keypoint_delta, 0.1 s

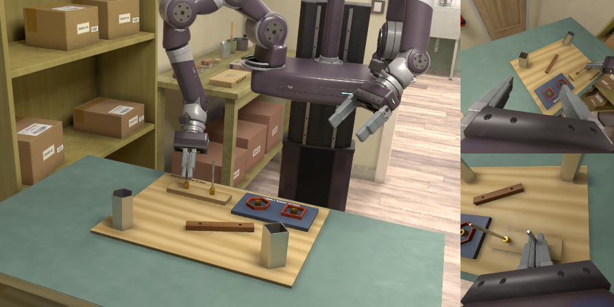R -86 620 1369, -5 74 -67, -100 -1 7, 5. L 302 399 1197, -67 66 -33, -44 0 90, 94. Camera 1544, 2 37 93, 100 -6 0

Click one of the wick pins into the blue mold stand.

R501500500495500501505501500 L500500500
